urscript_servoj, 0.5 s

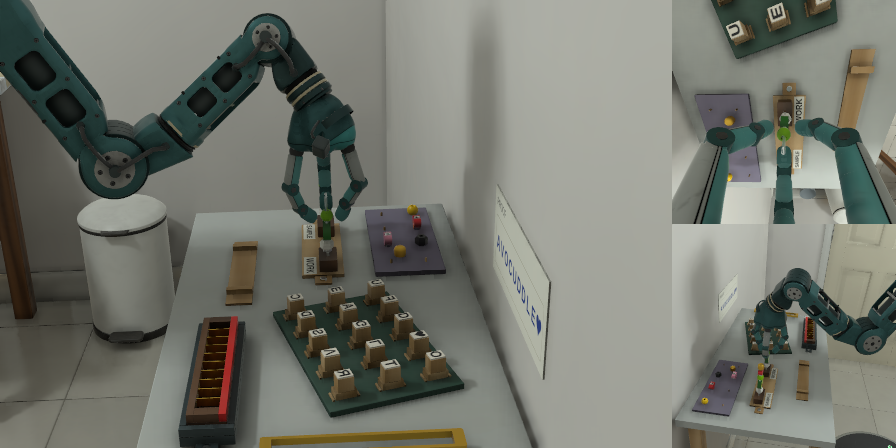R joints -17 22 108 -27 -96 -148, 516 77 96, 3 0 -100, -89 45 -2, 31, tips 0 -23 153, 21 12 153, -20 12 153. Torso joints 631. Base. Camera 595 -1143 601, -5 92 -40, 100 4 -3
servoj([-0.2885, 0.3848, 1.8886, -0.4646, -1.6838, -2.5784])
rq_move(202)
set_thumb([0.000, -0.023, 0.153])
set_index([0.021, 0.012, 0.153])
set_middle([-0.020, 0.012, 0.153])
set_torso([0.631])
set_base([0.000, 0.000, 0.0000])

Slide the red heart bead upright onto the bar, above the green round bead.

servoj([-0.3169, 0.5113, 1.8632, -0.4887, -1.7831, -2.6069])
rq_move(203)
set_thumb([0.000, -0.024, 0.153])
set_middle([-0.021, 0.012, 0.153])
set_base([0.000, 0.000, 0.0002])
